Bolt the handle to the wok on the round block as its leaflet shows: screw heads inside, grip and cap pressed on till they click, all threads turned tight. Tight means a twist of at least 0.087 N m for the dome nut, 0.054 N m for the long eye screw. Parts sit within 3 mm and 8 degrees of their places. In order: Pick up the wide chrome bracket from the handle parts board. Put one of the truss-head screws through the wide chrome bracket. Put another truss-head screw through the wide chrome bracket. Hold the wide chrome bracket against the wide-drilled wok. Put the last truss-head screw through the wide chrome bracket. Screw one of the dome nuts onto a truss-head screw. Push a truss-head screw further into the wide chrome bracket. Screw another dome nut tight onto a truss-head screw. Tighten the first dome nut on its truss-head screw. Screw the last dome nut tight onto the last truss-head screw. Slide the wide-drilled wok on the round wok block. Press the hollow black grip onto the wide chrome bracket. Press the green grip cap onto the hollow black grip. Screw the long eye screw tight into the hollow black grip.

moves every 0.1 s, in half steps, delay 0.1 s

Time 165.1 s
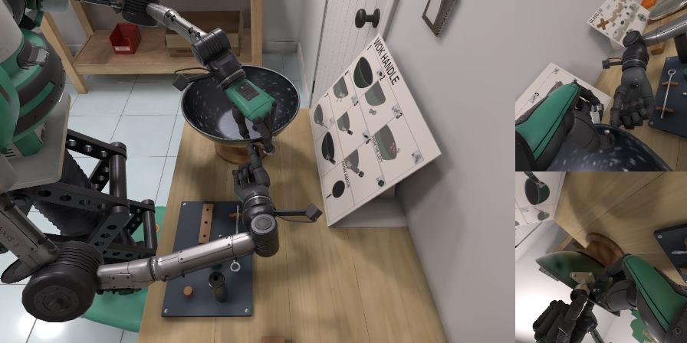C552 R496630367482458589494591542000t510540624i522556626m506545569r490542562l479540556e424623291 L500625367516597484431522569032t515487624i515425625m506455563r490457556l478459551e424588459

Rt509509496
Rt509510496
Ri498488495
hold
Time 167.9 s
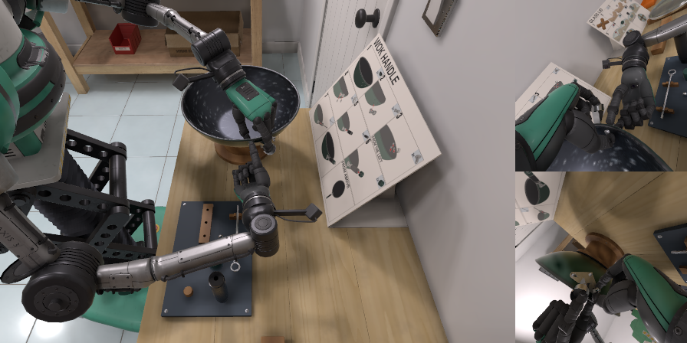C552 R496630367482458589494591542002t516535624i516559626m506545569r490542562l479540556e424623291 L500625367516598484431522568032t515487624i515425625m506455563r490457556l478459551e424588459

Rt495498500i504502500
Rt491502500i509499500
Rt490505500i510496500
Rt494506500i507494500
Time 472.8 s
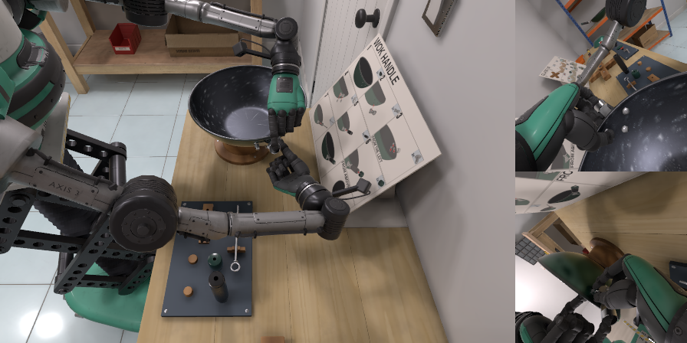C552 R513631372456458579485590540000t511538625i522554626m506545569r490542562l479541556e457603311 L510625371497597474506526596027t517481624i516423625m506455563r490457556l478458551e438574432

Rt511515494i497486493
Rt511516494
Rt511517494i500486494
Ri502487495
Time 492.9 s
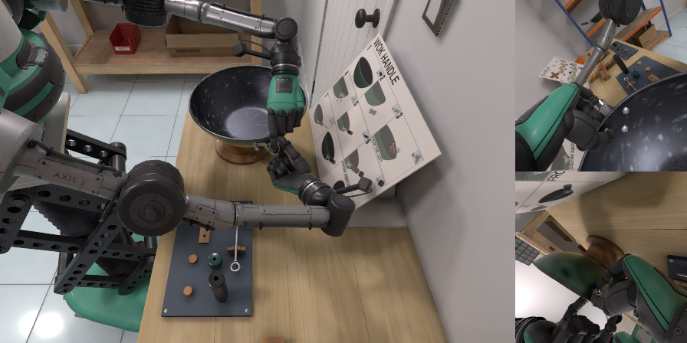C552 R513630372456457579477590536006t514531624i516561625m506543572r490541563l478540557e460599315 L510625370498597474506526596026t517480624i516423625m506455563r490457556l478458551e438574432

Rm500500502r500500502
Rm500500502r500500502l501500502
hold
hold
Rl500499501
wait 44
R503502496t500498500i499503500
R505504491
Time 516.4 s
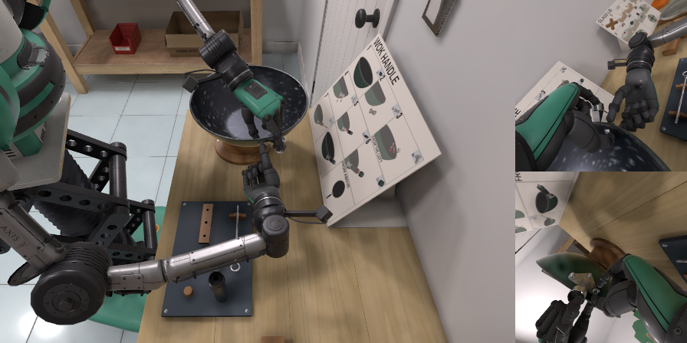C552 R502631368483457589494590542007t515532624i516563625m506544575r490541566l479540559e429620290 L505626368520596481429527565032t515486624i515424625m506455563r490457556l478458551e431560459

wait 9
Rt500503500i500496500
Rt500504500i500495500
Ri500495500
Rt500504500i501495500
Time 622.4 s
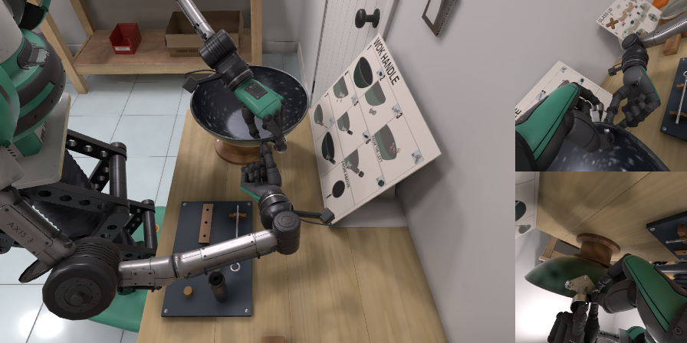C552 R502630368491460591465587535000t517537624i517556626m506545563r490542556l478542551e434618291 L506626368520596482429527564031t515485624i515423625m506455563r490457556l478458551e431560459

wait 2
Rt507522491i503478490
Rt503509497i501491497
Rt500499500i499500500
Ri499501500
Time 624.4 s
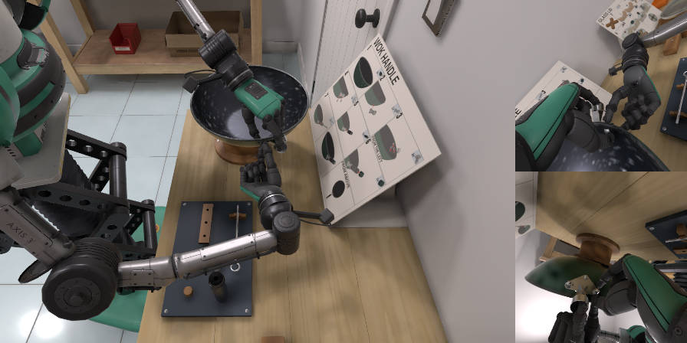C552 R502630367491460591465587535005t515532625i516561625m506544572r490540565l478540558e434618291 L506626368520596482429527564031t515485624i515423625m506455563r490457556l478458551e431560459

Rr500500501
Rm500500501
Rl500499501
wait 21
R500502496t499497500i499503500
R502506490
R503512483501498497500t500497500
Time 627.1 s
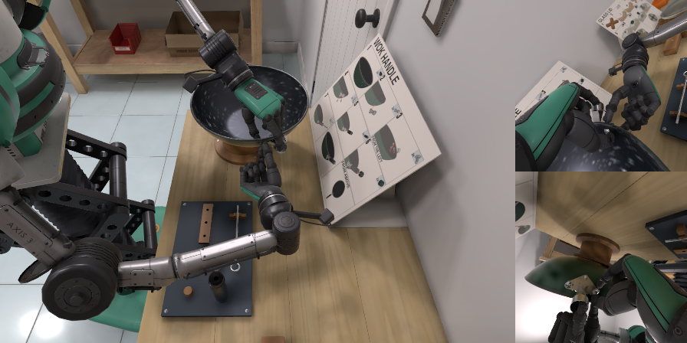C552 R502631367491460591465587535007t515531625i515563625m507544574r490540566l479539560e434618291 L506626368520596482429527564031t515485624i515423625m506455563r490457556l478458551e431560459

R501514479500494491500
R497510479502488481500
R494504483502482472500
R493502486502478468500
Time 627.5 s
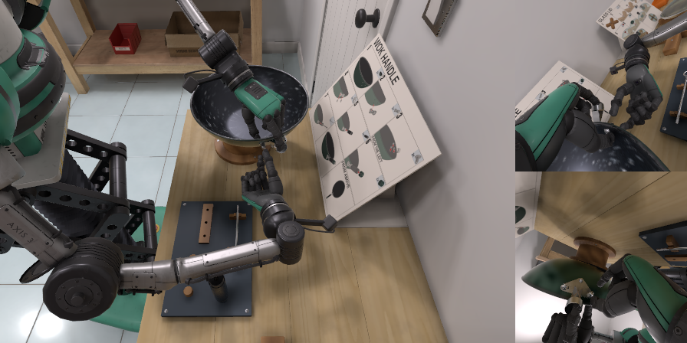C552 R502633363484460590469589534010t515529625i515564625m507544574r490540566l479539560e435617291 L506626368520596482429527564031t515485624i515423625m506455563r490457556l478458551e431560459

R494502487501478466500
R492500488501478466500
R490500489501478466500
R491500486501478466500
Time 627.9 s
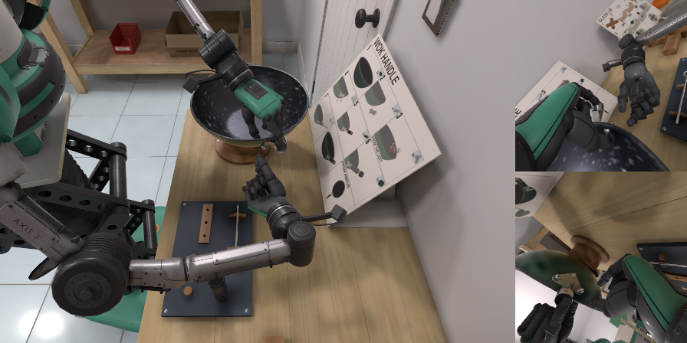C552 R500634360462465585485594532010t515529625i515564625m507544574r490540566l479539560e440614292 L506626368520596482429527564031t515485624i515423625m506455563r490457556l478458551e431560459

R491500486501478466500
R492498488502478468500
R490500489502478468500
R492500488503480465500
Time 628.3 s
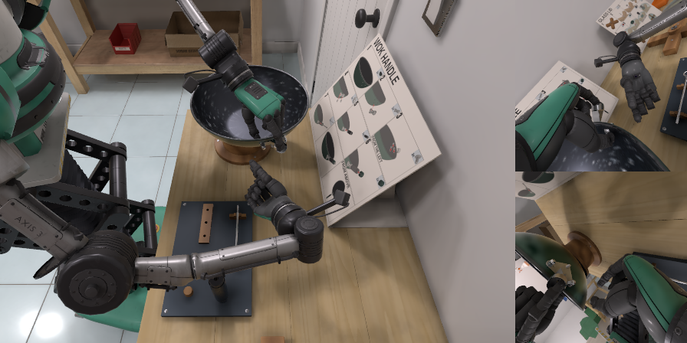C552 R497634357441475577502594533010t515529625i515564625m507544574r490540566l479539560e443612292 L506626368520596482429527564031t515485624i515423625m506455563r490457556l478458551e431560459

R489500487503480465500
R490500489501478466500
R490498489501478466500
R491500491501478466500
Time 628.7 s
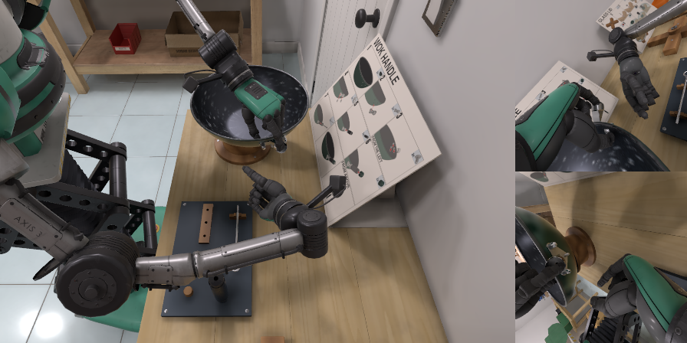C552 R495635354426489566520591537010t515529625i515564625m507544574r490540566l479539560e444610291 L506626368520596482429527564031t515485624i515423625m506455563r490457556l478458551e431560459

R491500491502478468500
R492500493502478468500
R490500494501478466500
R490502494501478466500
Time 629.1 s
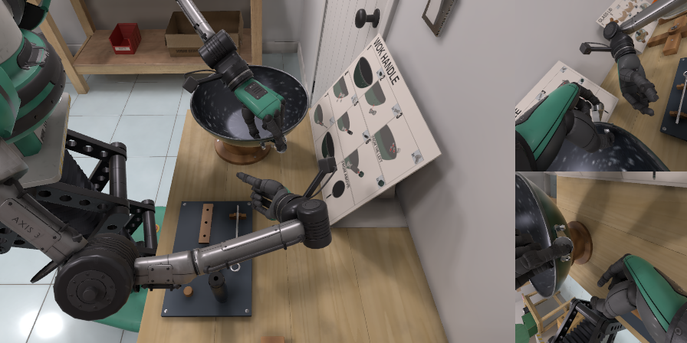C552 R492636351415510552536583543010t515529625i515564625m507544574r490540566l479539560e444609288 L506626368520596482429527564031t515485624i515423625m506455563r490457556l478458551e431560459

R489502492502478468500
R489502492504478467500e494492478
R489502492504480467500
R489502492501480466500
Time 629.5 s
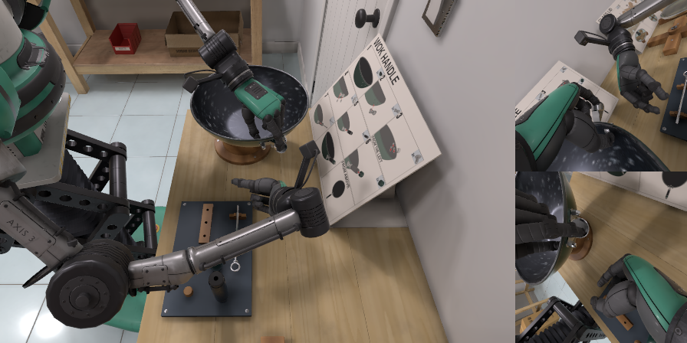C552 R490637349413530539547571552010t515529625i515564625m507544574r490540566l479539560e443608284 L506626368520596482429527564031t515485624i515423625m506455563r490457556l478458551e431560459

R490502494501478466500
R490500494502478468500
R488502493502478468500
R488502493501480466500
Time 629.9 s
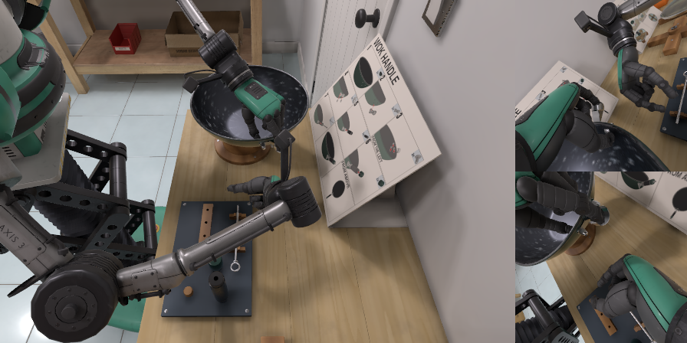C552 R489638347416547528553560559010t515529625i515564625m507544574r490540566l479539560e441607282 L506626368520596482429527564031t515485624i515423625m506455563r490457556l478458551e431560459

R488502493503480465500
R487502491504478467500
R487502491502478468500
R488502493502478468500
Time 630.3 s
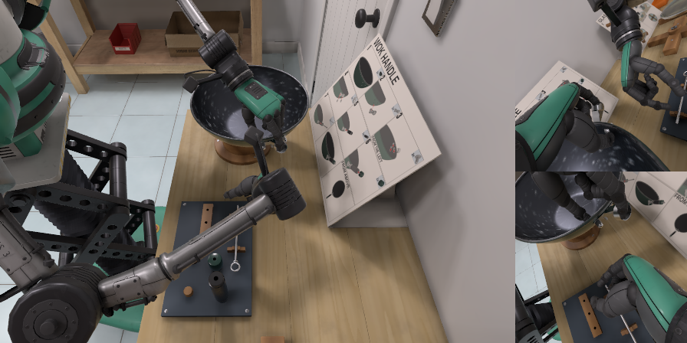C552 R486640344428568515556543570010t515529625i515564625m507544574r490540566l479539560e436606275 L506626368520596482429527564031t515485624i515423625m506455563r490457556l478458551e431560459

R486502494502478468500
R485502492502478468500
R487502491501480466500
R487504491503480465500
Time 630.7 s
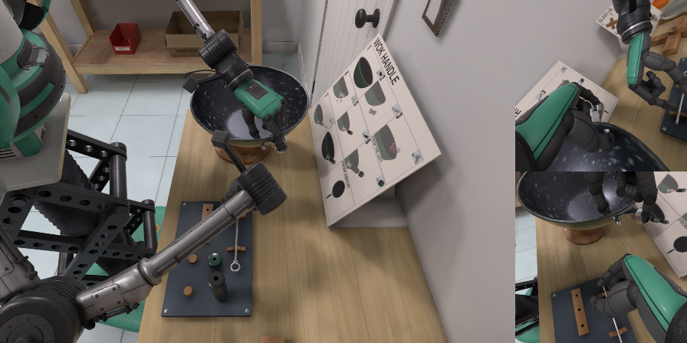C552 R484641342445583506553529580010t515529625i515564625m507544574r490540566l479539560e431604270 L506626368520596482429527564031t515485624i515423625m506455563r490457556l478458551e431560459

R484504490504478467500
R484504490502478468500
R487504491501480471500
R491502495501488479500
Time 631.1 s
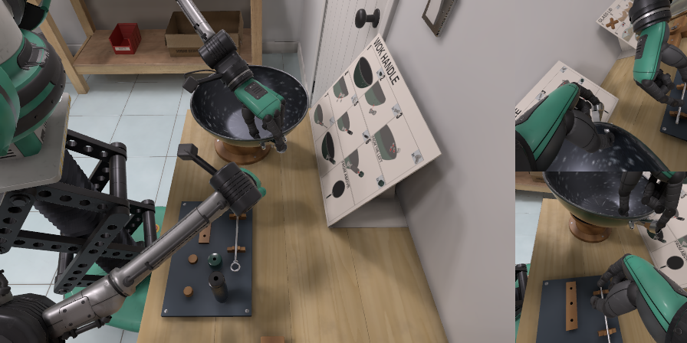C552 R482642340463593502547517587010t515529625i515564625m507544574r490540566l479539560e426602265 L506626368520596482429527564031t515485624i515423625m506455563r490457556l478458551e431560459

hold
R498500501500498500500
hold
hold
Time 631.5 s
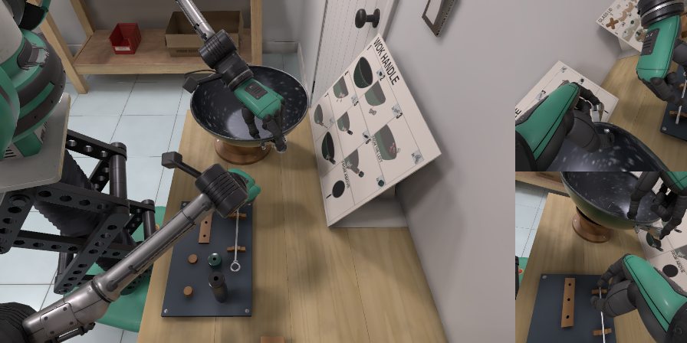C552 R481642339471596500543513590010t515529625i515564625m507544574r490540566l479539560e423601263 L506626368520596482429527564031t515485624i515423625m506455563r490457556l478458551e431560459

hold
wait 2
R499500503
hold
hold
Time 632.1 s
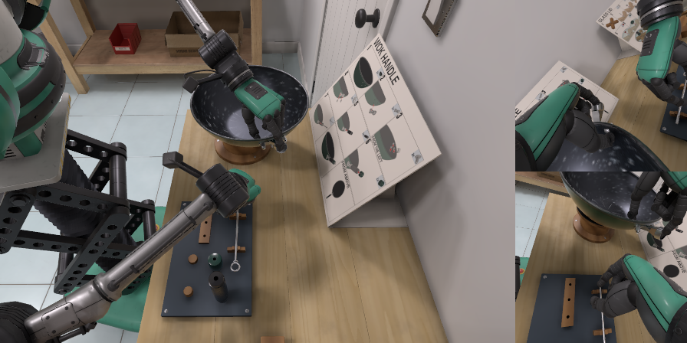C552 R481643339471596500543513590010t515529625i515564625m507544574r490540566l479539560e423601263 L506626368520596482429527564031t515485624i515423625m506455563r490457556l478458551e431560459

R500500500
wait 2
R495502498501494488500 Lt502482497
R488504493501486475500
R484504490503478470500
R485504487501474471500
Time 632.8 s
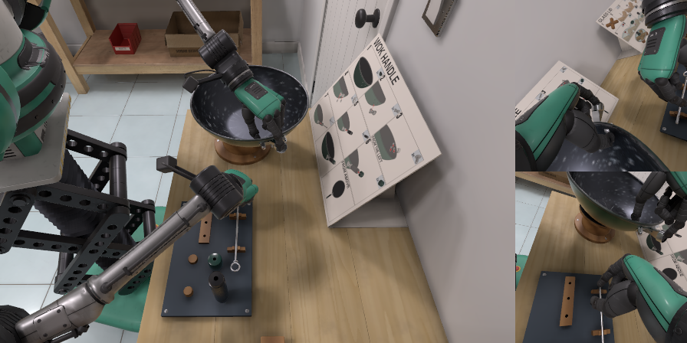C552 R480643339479598500539509592010t515529625i515564625m507544574r490540566l479539560e420600261 L506626368520596482429527564031t515485624i515423625m506455563r490457556l478458551e431560459

R489506486503470474500 Li502517497
R490506483501468479500
R493504481501464488500
R495502480501462493500
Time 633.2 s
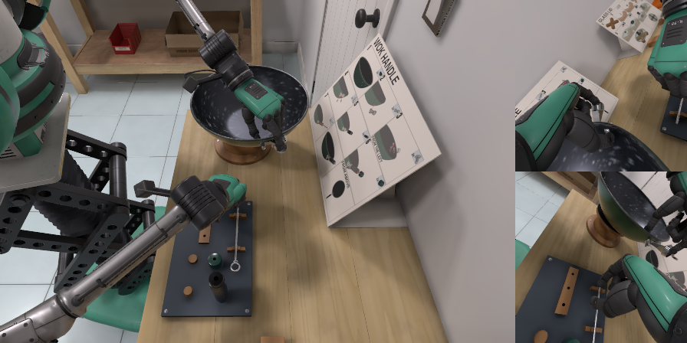C552 R478645335499600499517501598010t515529625i515564625m507544574r490540566l479539560e414597257 L506626368520596482428527564031t515485624i516423625m506455563r490457556l478458551e431561459

R495504480501460497500
R495504480500460500500
R497502479498460501500
R497502479498460501500
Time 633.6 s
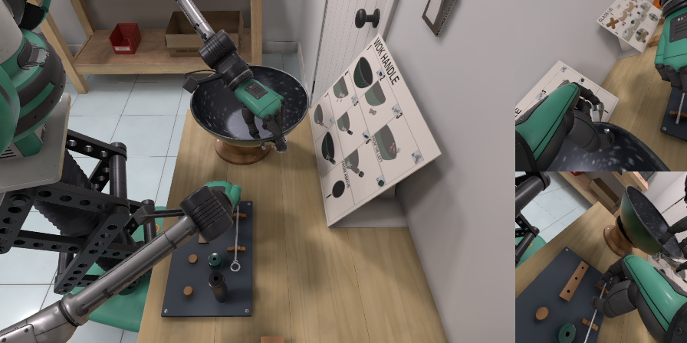C552 R477645331501600500489500599010t515529625i515564625m507544574r490540566l479539560e418595257 L506626368520596482428527564031t515485624i516423625m506455563r490457556l478458551e431561459

R497504479500460500500
R497504479500460500500
R497504479500460500500
R498502481498460501500
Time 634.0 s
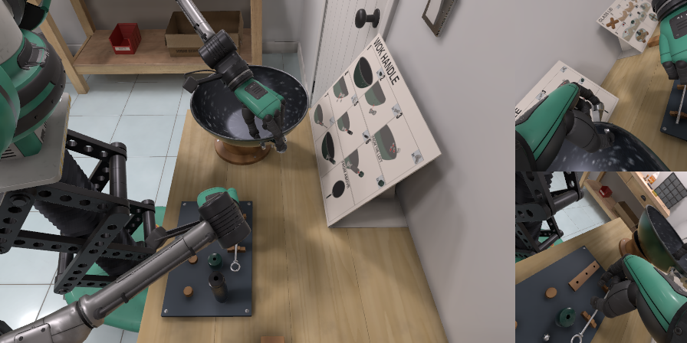C552 R477646327501600500461500592010t515529625i515564625m507544574r490540566l479539560e422595259 L506626369520596482428527564031t515485624i516423625m506455563r490457556l478458551e431561459

R496502482498460501500
R497502484498460501500
R497504484498460501500
R499504485496462502500
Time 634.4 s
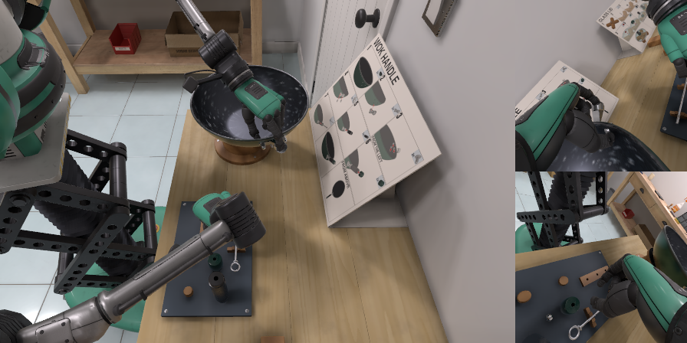C552 R476647323500600500436500577010t515529625i515564625m507544574r490540566l479539560e427596261 L506626369520596482428527564031t515485624i516423625m506455563r490457556l478458551e431561459

R498502486496462502500
R498502487496460502500
R499502489495460503500e532486511
R500502491495460503500e536474505
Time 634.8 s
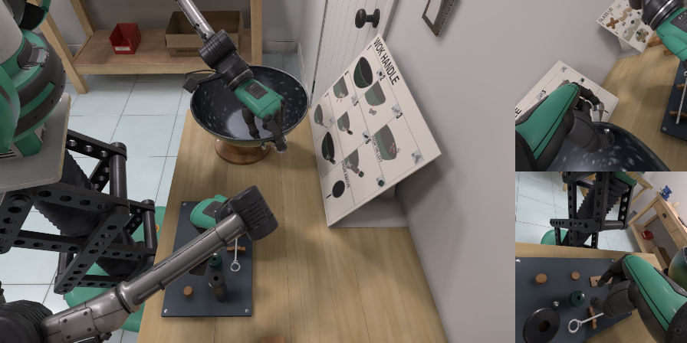C552 R476648319500600498417501556010t515529625i515564625m507544574r490540566l479539560e432596264 L506626369520596482428527564031t515485624i516423625m506455563r490457556l478458551e431561459

R501502488494460501500e533470504
R499504489496460500500e529476506
R501502488496462500500e528476507
R498502487495462503500e526480508
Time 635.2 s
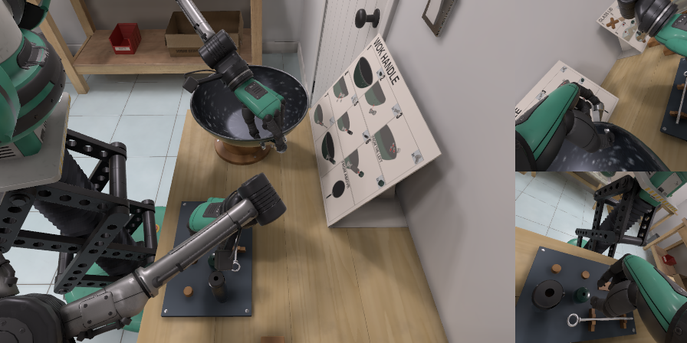C552 R476648317500600495406502533010t515529625i515564625m507544574r490540566l479539560e437591265 L506626369520596482428527564031t515485624i516423625m506455563r490457556l478458551e431560459

R499502489495460503500e526480508
R499502489496460502500e521484508
R500502491496468502500e516488506
R499500494496476502500e513486505
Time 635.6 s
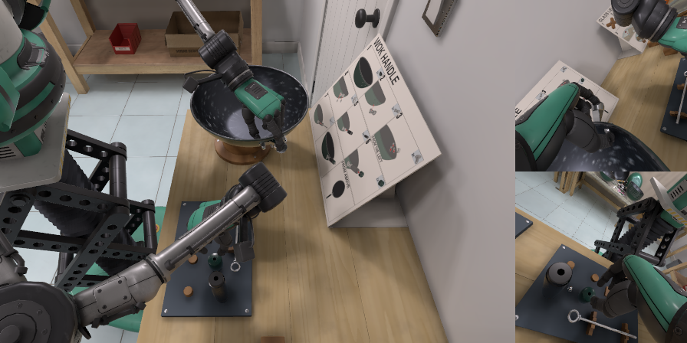C552 R476649314500600492400500503010t515529625i515564625m507544574r490540566l479539560e443587266 L506626369520596482428527564031t515485624i516423625m506455563r490457556l478458551e431561459

R500500496498486501500
hold
hold
hold
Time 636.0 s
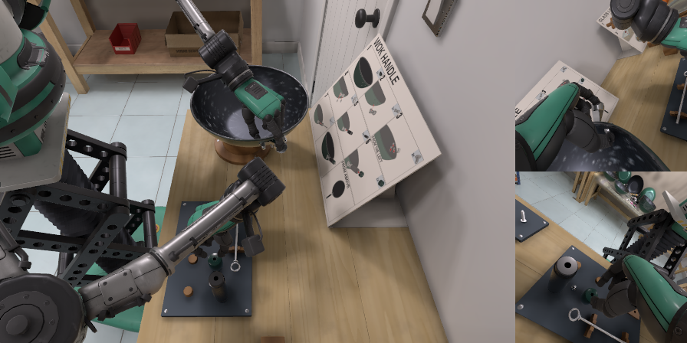C552 R476649313500600491400500494010t515529625i515564625m507544574r490540566l479539560e444586267 L506626369520596482428527564031t515485624i516423625m506455563r490457556l478458551e431561459

hold
hold
hold
hold
Li501517498
hold
Lt502482497
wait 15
Lt503482497
hold
hold
hold
hold
hold
R498500483499500498500t500499500i500501500
R496506464
R497520457
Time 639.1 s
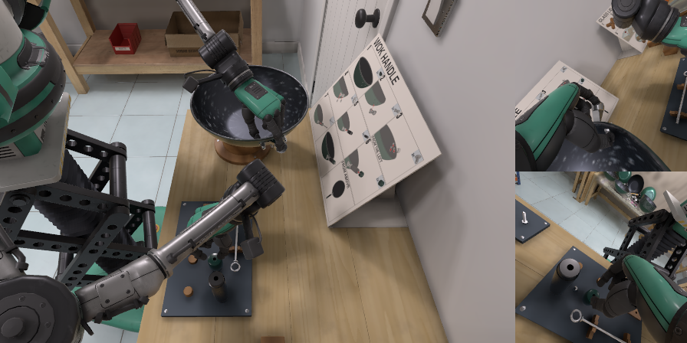C552 R475649310501600490400501495011t515529625i515564625m507544574r490540566l479539560e442584265 L506626369520596482429527564031t515485624i516423625m506455563r490457556l478458551e431561459

R497534461498498501500i500501500
R498538477
R499534489
R499526498
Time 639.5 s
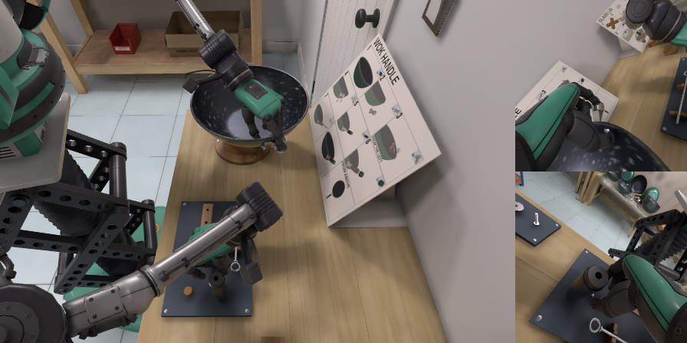C552 R475656304501599490400500494012t515528625i515565625m507544574r490540566l479539560e441585264 L506626369520596482429527564031t515485624i516423625m506455563r490457556l478458551e431561459

R500518500
R501508502
hold
hold
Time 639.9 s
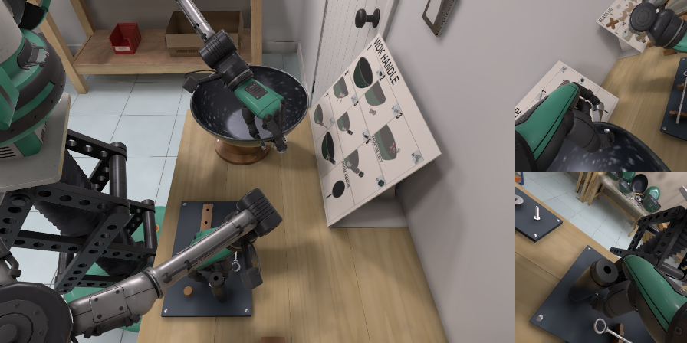C552 R475659305501599490400500494012t515528625i515565625m507544574r490540566l479539560e441586264 L506626369520596482429527564031t515485624i516423625m506455563r490457556l478458551e431561459

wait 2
R500500500
R500502500
R500504500
R498506501
hold
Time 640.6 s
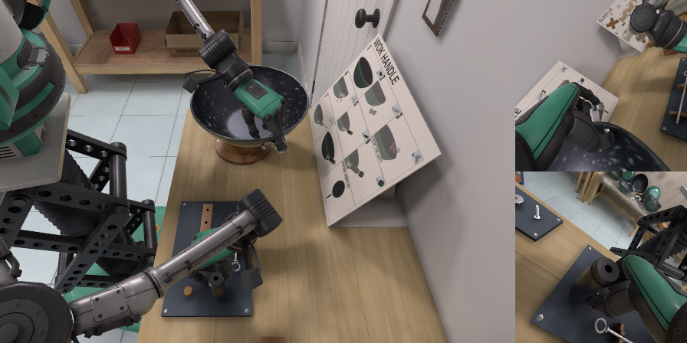C552 R475660304501599490400500494012t515528625i515565625m507544574r490540566l479539560e441586265 L506626369520596482429527564031t515485624i516423625m506455563r490457556l478458551e431561459

R500504500
R500504500
R500500500 L500500500500500500500
hold
hold
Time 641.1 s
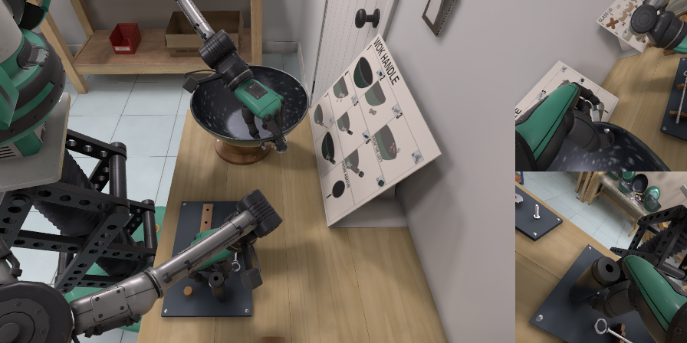C552 R475660304501599490400500494011t515528625i515565625m507544574r490540566l479539560e441586265 L506626369520596482429527565031t516485624i516423625m506455563r490457556l478458551e431560459

hold
hold
Ri499501500
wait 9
Ri500501501
hold
hold
hold
hold
Ri499502500
hold
hold
hold
Ri500502500
hold
Lt502482497
hold
hold
hold
hold
hold
hold
Ri499502500
hold
hold
hold
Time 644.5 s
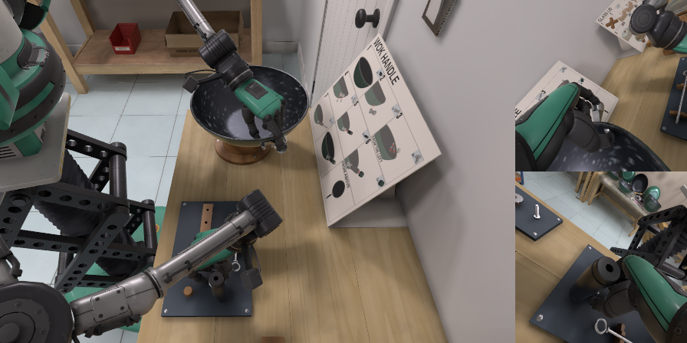C552 R475660304501599490400500494012t515528625i515565626m507544574r490540566l479539560e441586265 L506626369520596482429527565031t516485624i516423625m506455563r490457556l478458551e431560459

hold
hold
hold
hold
Ri500501501
hold
hold
R500500500i500501500
hold
hold
hold
hold
Ri499500500
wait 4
Ri500499500
hold
hold
hold
R503500501t500503500i500496500
R504500500t500506500i501494500
Ri501494500
Rt500505500i501493500
Rt500505500i501494500
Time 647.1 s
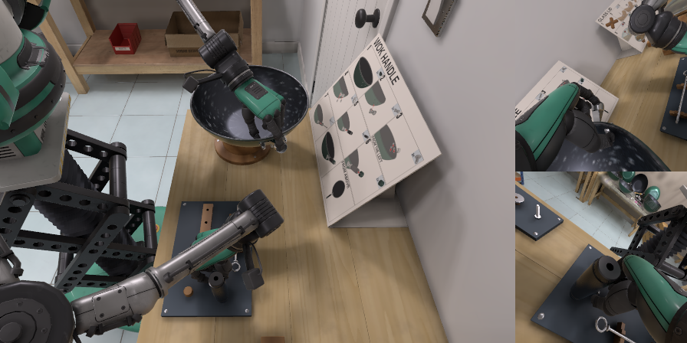C552 R476660304501599490400500494005t515533625i516561626m507544574r490540566l479539560e441586265 L506626369520596482429527565031t516485624i516423625m506455563r490457556l478458551e431560459

Rt500505500i501493500
Rt500502499i500496499
R500500500t500506498i501493497r500500499l500500499
Rt501510496i502489495m500500497r500500497l501500497
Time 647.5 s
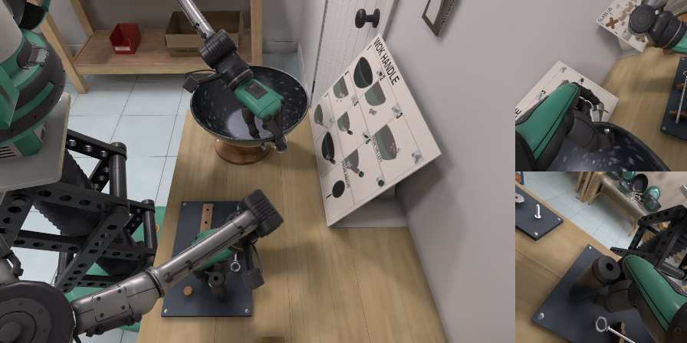C552 R476660304501599490400500494000t515535625i516557627m507544574r490540566l479539560e441586265 L506626369520596482429527565031t516485624i516423625m506455563r490457556l478458551e431560459

Rt501513495i502488495
Rt501512496m500500497r500500497l501501497
Rt501512496m500500497r500500497l501501497
Rm500500497
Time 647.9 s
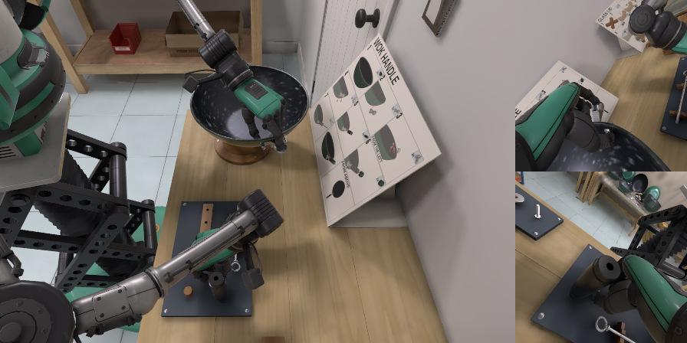C552 R476660304501599490400500494000t515536624i516556625m507544571r490540563l479539557e441586265 L506626369520596482429527565031t516485624i516423625m506455563r490457556l478458551e431560459

Rm500500497r500500497l500500498
Rm500500497r500500497l500500498 Lt501482497
hold
Rm500500497r500501498l500501498
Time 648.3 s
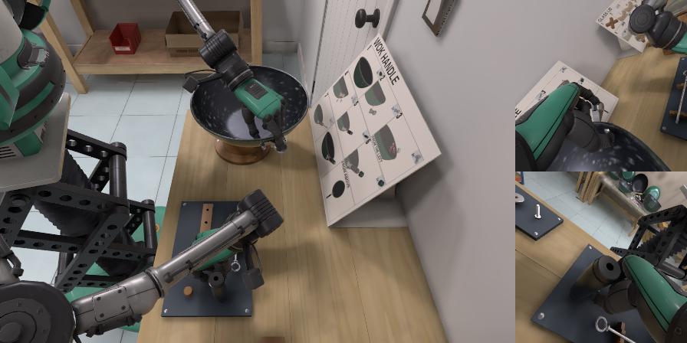C552 R476660304501599490400500494000t515536624i516556625m507544567r490540559l479540553e441586265 L506626368520596482429527565031t515485624i516423625m506455563r490457556l478458551e431560459

hold
Rm500500497r500501498
hold
Rm500501498r499501499l500501499
hold
hold
Rr500502499
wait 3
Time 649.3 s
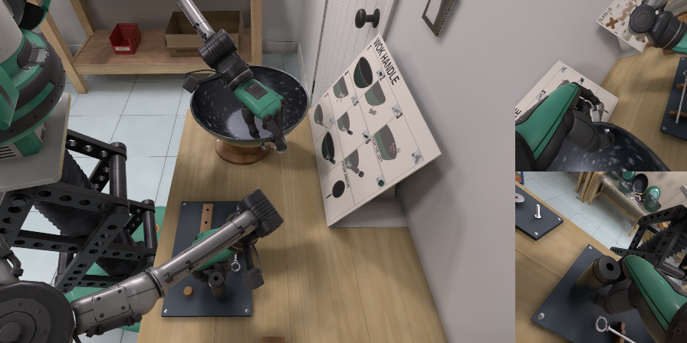C552 R476660304501599490400500494000t515536624i516556625m507545563r490543556l478542551e441586265 L506626368520596482429527565031t515485624i516423625m506455563r490457556l478458551e431560459

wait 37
R500494500 Lt501488499i501511499
R500488500 Lt500497500i500503500
R500482500 Lt500501500i500499500
R500482500 Lt500501500i500498500
R500488500 Lt500502500i500498500
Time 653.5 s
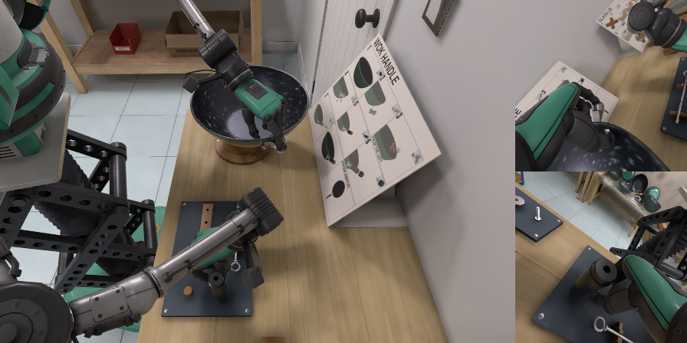C552 R476657304501599490400500494000t515536624i516556625m507545563r490543556l478542551e441585264 L506626369520596482428527565034t515486624i515421625m506455563r490457556l478458551e431560459

Lt500502500i500499500
Lt500503500i500499500
Li500499500
R501498502 L500498500t500501500i500499500
R499490503 L499490503
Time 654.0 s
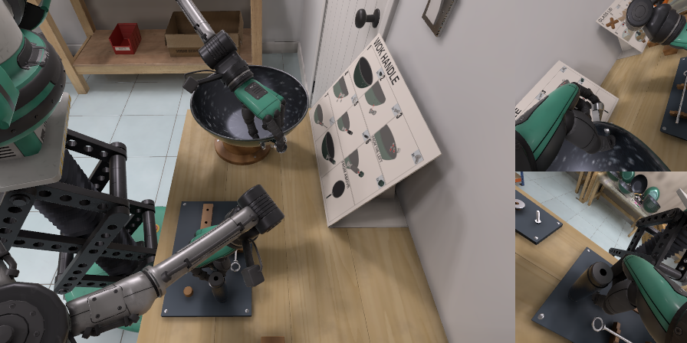C552 R476656304501599490400500494000t515536624i516556625m507545563r490543556l478542551e441585264 L506626369520596482429527564038t515490624i516418625m506455563r490457556l478458551e431561459

R500480504 L495482504
R500468513 L495478504
R499462525 L495478503i500501500
R498470538 L494478505i500503500
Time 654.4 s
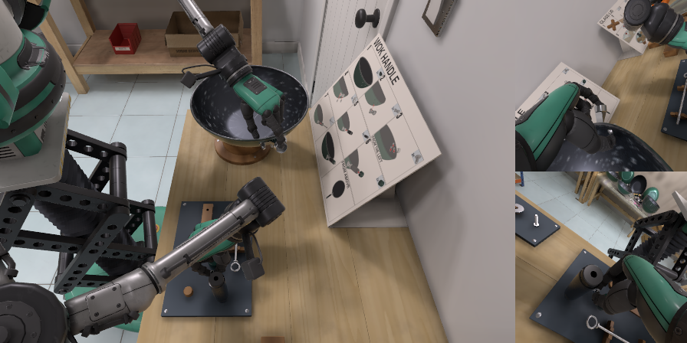C552 R476651307501599490400500494000t515536624i516556625m507545563r490543556l478542551e442584264 L505622369520596482428527564039t515490624i516415625m506455563r490457556l478458551e430558460

R500482542 L494480505i500504500
R501492530 L497488504i500504500
Li500501500m500501503r500502502l500501502
Li500499500m500501507r500503504l501503503
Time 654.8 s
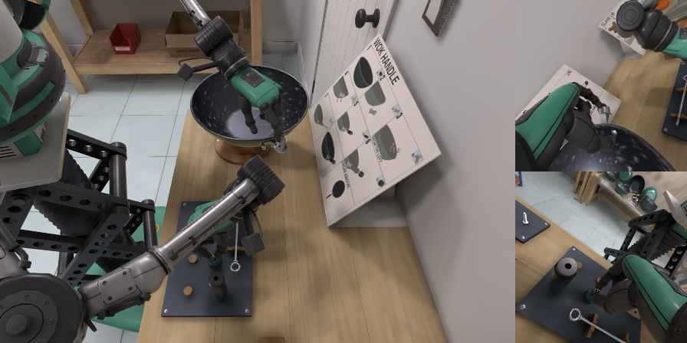C552 R476648313501599489400500494000t515536624i516556625m507545563r490543556l478542551e444586267 L504619370520596482428527564037t515490624i516419625m506456563r490457556l478459551e430557461

Lt500499500m500502507r500502507l501502505
Lm500500506
L498498501m500500505r500500503l500500502
R499500503500506500500 Lt500505500i499494500r500500502l500500502
